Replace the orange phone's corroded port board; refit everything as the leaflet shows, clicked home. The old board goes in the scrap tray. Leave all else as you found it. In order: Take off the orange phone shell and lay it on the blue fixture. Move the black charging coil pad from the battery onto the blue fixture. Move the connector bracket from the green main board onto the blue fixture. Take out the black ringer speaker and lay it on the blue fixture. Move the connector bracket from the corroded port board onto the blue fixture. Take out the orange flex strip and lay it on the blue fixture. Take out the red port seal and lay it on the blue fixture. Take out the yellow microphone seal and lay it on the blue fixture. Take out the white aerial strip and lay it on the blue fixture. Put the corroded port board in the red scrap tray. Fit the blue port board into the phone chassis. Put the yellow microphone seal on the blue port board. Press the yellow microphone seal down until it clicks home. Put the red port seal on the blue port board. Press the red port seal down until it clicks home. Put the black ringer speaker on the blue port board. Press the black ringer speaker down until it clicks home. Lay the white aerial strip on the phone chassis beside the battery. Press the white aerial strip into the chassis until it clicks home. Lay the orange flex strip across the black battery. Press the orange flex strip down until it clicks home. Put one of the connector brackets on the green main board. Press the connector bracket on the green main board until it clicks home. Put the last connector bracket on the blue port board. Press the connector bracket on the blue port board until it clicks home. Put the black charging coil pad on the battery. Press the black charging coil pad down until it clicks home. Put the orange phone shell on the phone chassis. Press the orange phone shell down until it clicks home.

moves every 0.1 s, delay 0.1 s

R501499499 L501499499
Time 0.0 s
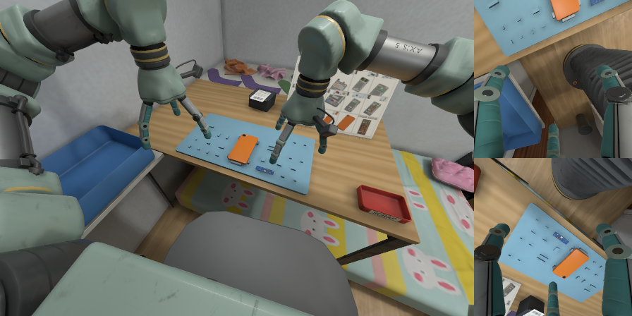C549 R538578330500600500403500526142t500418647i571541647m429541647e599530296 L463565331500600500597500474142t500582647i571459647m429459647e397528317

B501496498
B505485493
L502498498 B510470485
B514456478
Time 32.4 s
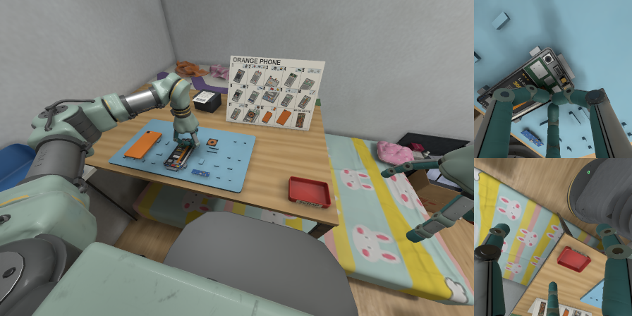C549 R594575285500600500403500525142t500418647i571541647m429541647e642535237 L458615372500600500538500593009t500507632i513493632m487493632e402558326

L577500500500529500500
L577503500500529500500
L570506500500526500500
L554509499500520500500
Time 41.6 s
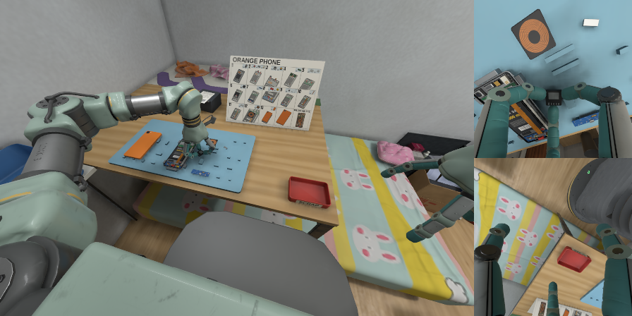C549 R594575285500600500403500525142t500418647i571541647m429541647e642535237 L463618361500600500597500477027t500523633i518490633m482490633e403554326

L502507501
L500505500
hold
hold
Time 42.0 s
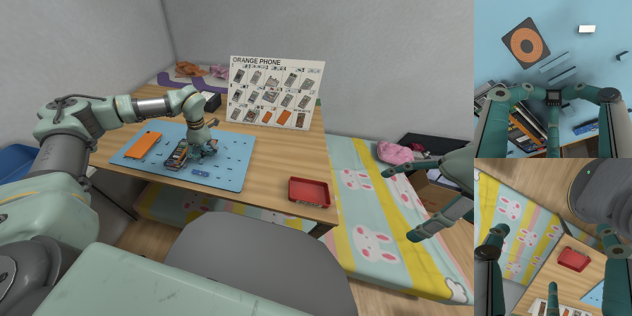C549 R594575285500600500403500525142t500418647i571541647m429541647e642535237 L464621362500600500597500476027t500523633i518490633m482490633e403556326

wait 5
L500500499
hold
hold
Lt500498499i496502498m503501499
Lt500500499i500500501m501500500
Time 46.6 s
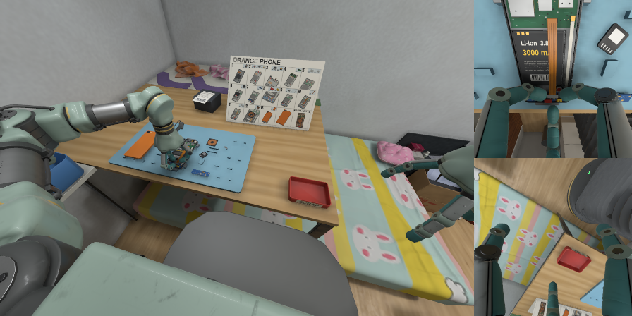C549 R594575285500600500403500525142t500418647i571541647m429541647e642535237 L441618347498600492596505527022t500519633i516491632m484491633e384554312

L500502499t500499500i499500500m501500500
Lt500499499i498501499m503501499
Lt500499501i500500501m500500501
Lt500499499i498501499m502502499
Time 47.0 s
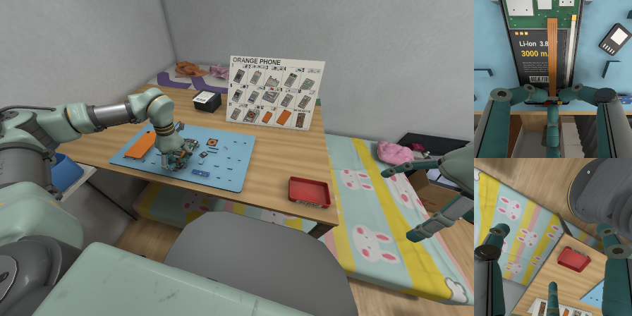C549 R594575285500600500403500525142t500418647i571541647m429541647e642535237 L441618347498600492596505527018t500518632i514492632m486492632e385555312

Lt500500501i501500501m499500501
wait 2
L499499499t500495500i496502500m504502500
L499500498
Lt500495500m505503500
Lt500495500i496502500m504502500
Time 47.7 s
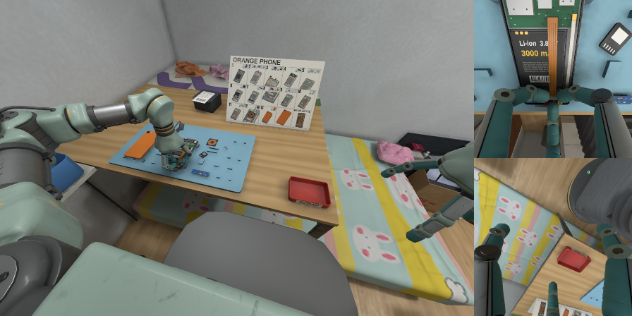C549 R594575285500600500403500525142t500418647i571541647m429541647e642535237 L441618347498600492596504527011t500514633i513493633m489494633e384555312

Lt500501500i500499500m504502500
Li500500499m504503500
Lt500501499i500500499m504503500
Lt500499499i499501499m501500499
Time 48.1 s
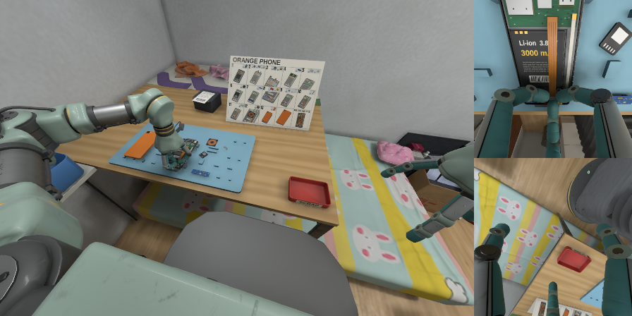C549 R594575285500600500403500525142t500418647i571541647m429541647e642535237 L441618347498600492596505527009t500515633i513492633m493496633e384555312

Lt500496499i495503498m503501498
Lt500494497i493504496m505502496
Lt500494497i491505495m506504495
hold
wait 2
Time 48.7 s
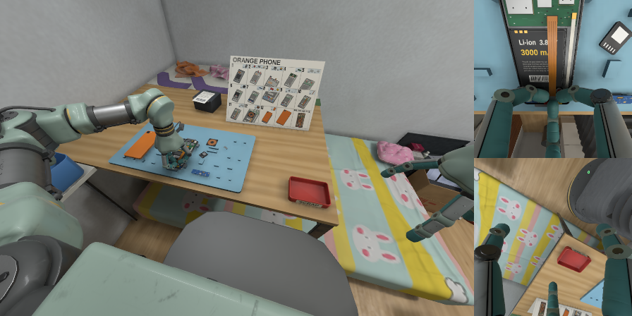C549 R594575285500600500403500525142t500418647i571541647m429541647e642535237 L441618347498600492596505527009t500514633i513492633m492496632e384555312

hold
L500499500
L500498501
hold
L500497501
L500496501
hold
L500496500
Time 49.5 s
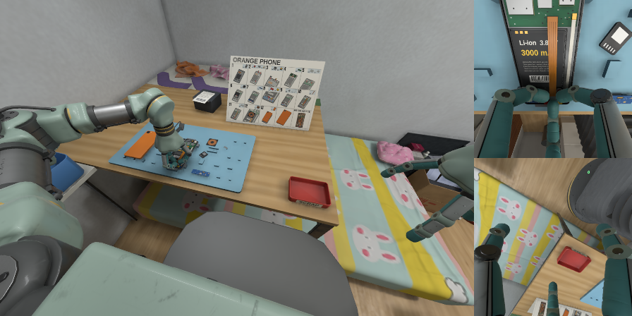C549 R594575285500600500403500525142t500418647i571541647m429541647e642535237 L441618347498600492596505527009t500514633i512492633m492496633e385554312

L500497500
hold
hold
hold
L500496500i493506494m507503495
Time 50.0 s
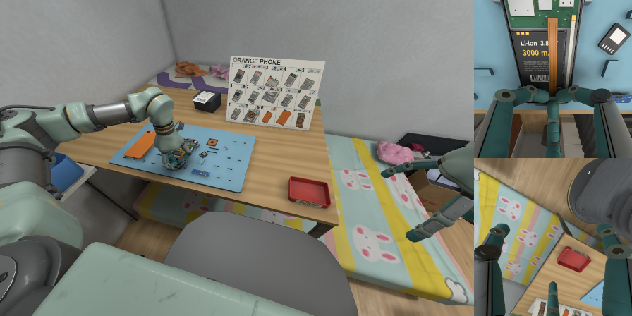C549 R594575285500600500403500525142t500418647i571541647m429541647e642535237 L441617347498600492596505527009t500514633i512492633m492496633e385554312

L501494500i494506495m506503496
L504492500500497500500t500496497i495505496m505502497
L509492501500494500500t500497498i496504497m503501498
L519492503501489500500
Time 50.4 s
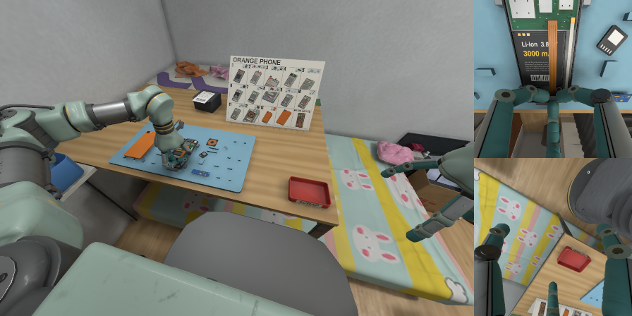C549 R594575285500600500403500525142t500418647i571541647m429541647e642535237 L442616347498600492596505528009t500514633i512492633m492496633e385554313

L529494506501483500500
L545496510502475501500
L559498514503467501500
L571500516503461501500
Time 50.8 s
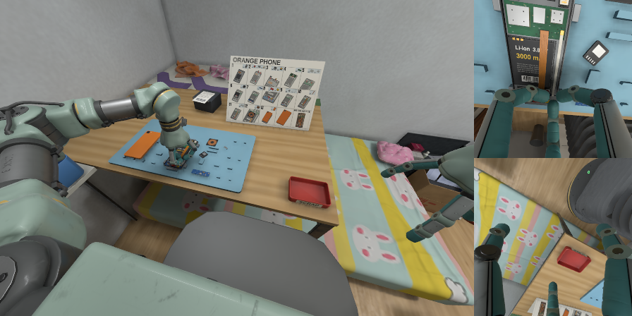C549 R594575285500600500403500525142t500418647i571541647m429541647e642535237 L453615350499600493587505549009t500514633i512492633m492496633e393555319

L575503517503458500500
L569505515502461500500t500496497i495504496m504501497
L558508512502467499500
L541510508502476499500
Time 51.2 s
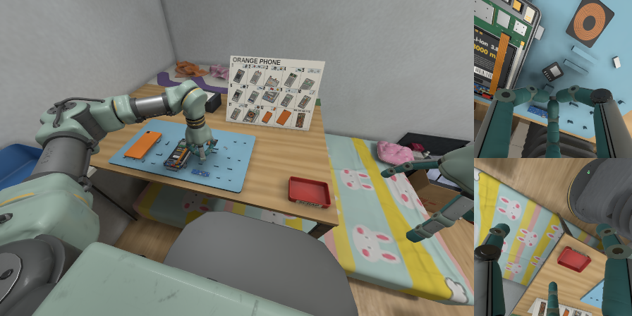C549 R594576285500600500403500525142t500418647i571541647m429541647e642535237 L471616355500600495564504576009t500514633i512492633m492496633e409559329

L527511505501484499500
L514511503501491500500t500497498i496504497m503501498
L506509501
L502507500
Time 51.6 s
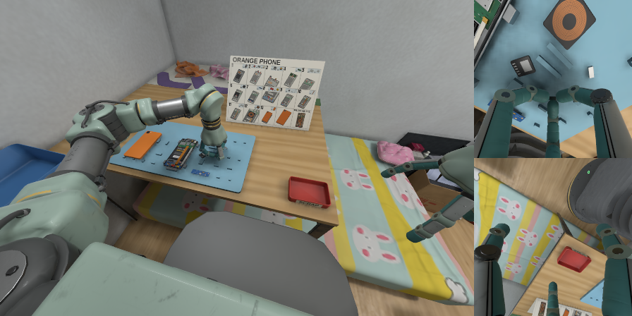C549 R594575285500600500403500525142t500418647i571541647m429541647e642535237 L480619357502600496550503587009t500514633i513492633m492496632e415563331

L500505500
hold
hold
hold
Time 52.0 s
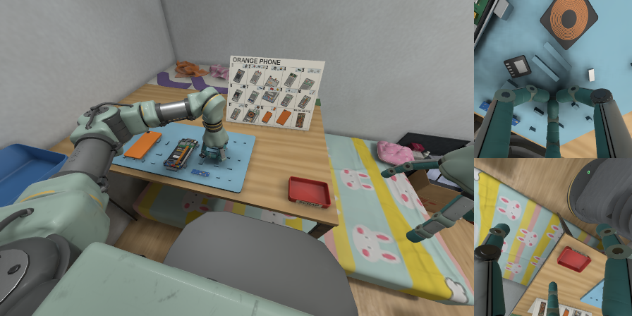C549 R594575285500600500403500525142t500418647i571541647m429541647e642535237 L481621357501600496549503587009t500514633i513492633m492496632e415564331

hold
Lt500498499i497503498m502501499
L499500499t500499499i499501499m501500499
Lt500501500i501500500m499500500
Lt500502500i502499500m498499500
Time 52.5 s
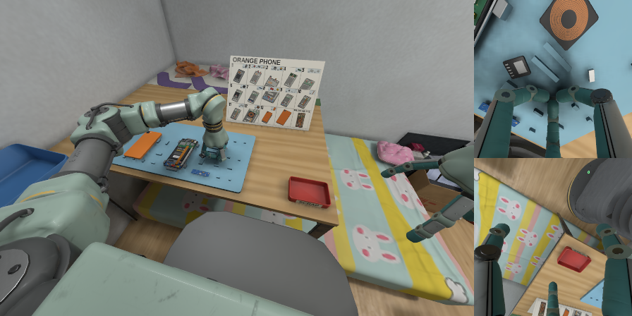C549 R594575285500600500403500525142t500418647i571541647m429541647e642535237 L481621357502600496549503587009t500514633i513492633m492496632e415564331

Lt500504500i504498500m497498500
Lt500505500m495497500
Lt500502500i502499500m494496500
Lm495497500
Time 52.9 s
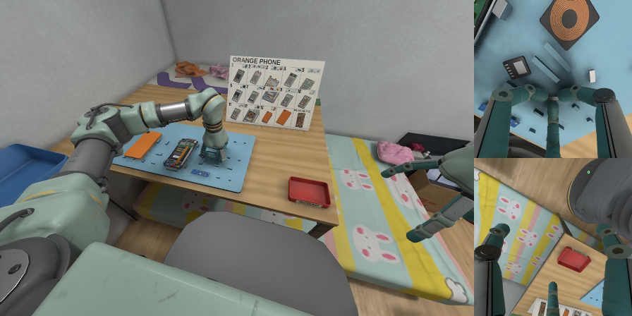C549 R594575285500600500403500525142t500418647i571541647m429541647e642535237 L481621357502600496549503587017t500519633i516491633m489494632e415564331

L500498499t500498500i498501500m498499501
L500495499
L499491499
L495485501500499500500
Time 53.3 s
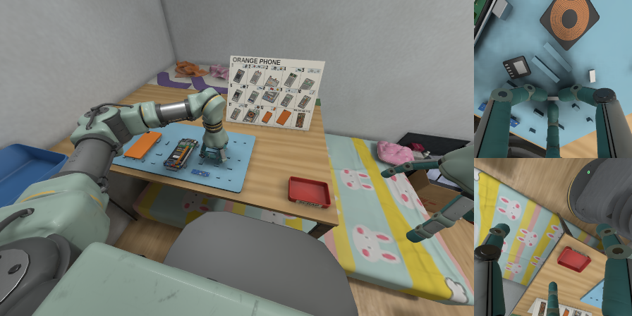C549 R594575285500600500403500525142t500418647i571541647m429541647e642535237 L481621357502600496549503587018t500517633i515491633m485492633e415563331

L487482504500497500500
L471481511501493500500
L454484518501489501500
L438488525502486501500
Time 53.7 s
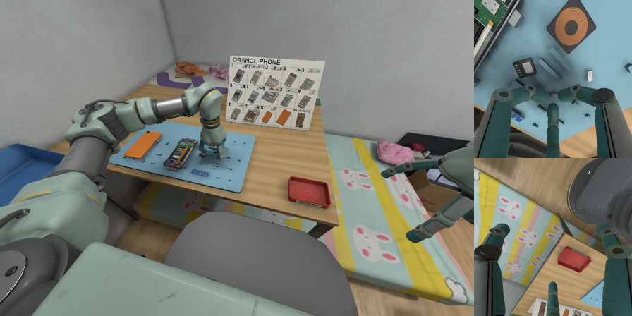C549 R594575285500600500403500525142t500418647i571541647m429541647e642535237 L474616360501600497545502589017t500517633i514491633m486492633e410560330

L429492528502484502500
L432496527502485501500
L441499522502487501500
L456502516502490501500
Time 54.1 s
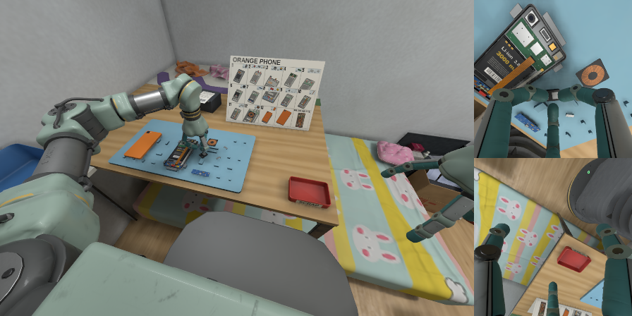C549 R594575285500600500403500525142t500418647i571541647m429541647e642535237 L457614367501600498532501595017t500517633i514491633m486492633e400558324

L469503511
L482503506501496501500
hold
hold
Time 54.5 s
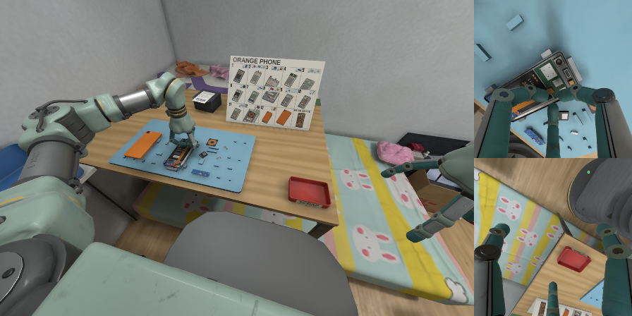C549 R594575285500600500403500525142t500418647i571541647m429541647e642535237 L447615371500600500525500597017t500517633i514491633m486492633e396558322

hold
hold
L500502499
L500505499
L500507499
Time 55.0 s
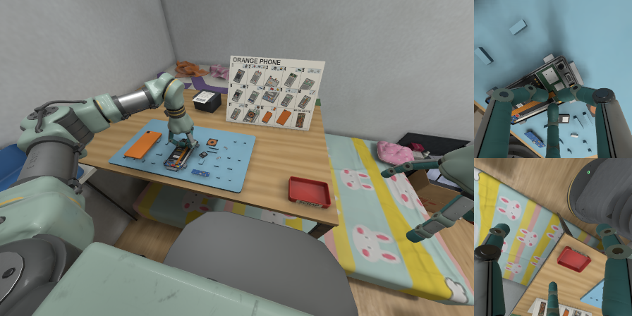C549 R594575285500600500403500525142t500418647i571541647m429541647e642535237 L447616371500600500524500597017t500517633i514491633m486492633e396558322

L500506499
L500505499
L500503499
hold
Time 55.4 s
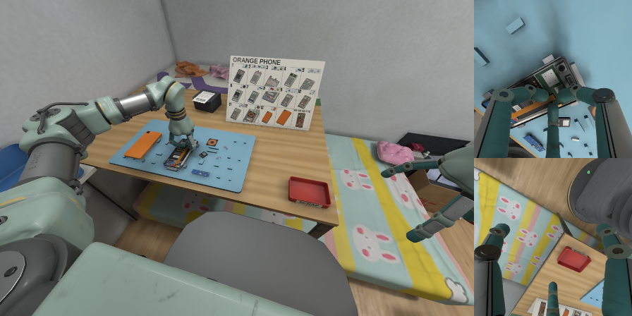C549 R594575285500600500403500525142t500418647i571541647m429541647e642535237 L447618371500600500524500597017t500517633i514491633m486492633e396559322

hold
Lt500496500i496503500m504502500
Lt500495500m505503500
Lt500495500i496503500
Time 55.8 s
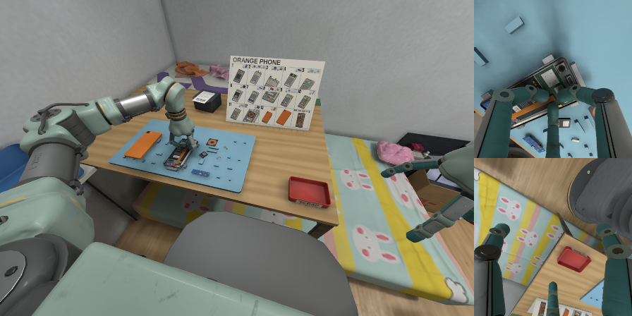C549 R594575285500600500403500525142t500418647i571541647m429541647e642535237 L447618371500600500524500597011t500514633i512493633m488493633e396559322

Lt500495500i499500500m501500500
Lt500495499
Lt500495499i500500499
Lt500495500
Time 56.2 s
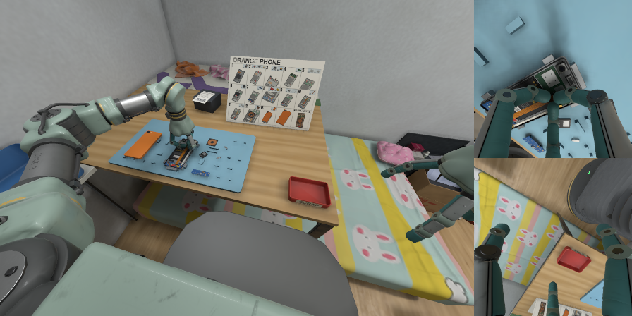C549 R594575285500600500403500525142t500418647i571541647m429541647e642535237 L447618371500600500524500597006t500507632i512493633m489493633e397559322

Lt500500499i498501499m502501499
Lt500499498i496503497m504503497
hold
Li495502498m504503498
Lt500499500i496501499m503501499
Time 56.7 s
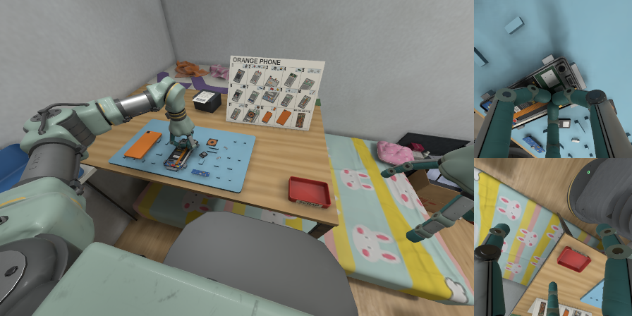C549 R594575285500600500403500525142t500418647i571541647m429541647e642535237 L447619371500600500524500597005t500508632i512494632m490494632e396559322

Li497501499
Lm502501499
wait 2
L500498499
L500496499
L500494499
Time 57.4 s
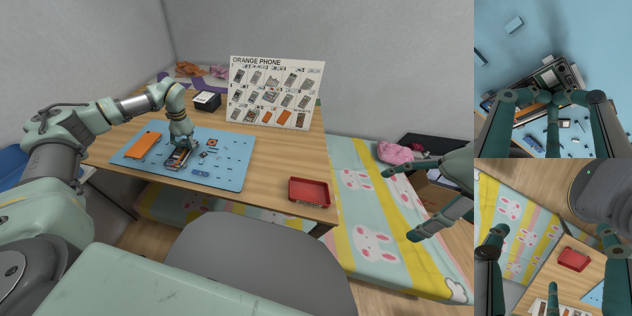C549 R594575285500600500403500525142t500418647i571541647m429541647e642535237 L447618371500600500524500597004t500507632i510495632m490494632e396559322

L502491499
L509491499
L519491499
L536493499
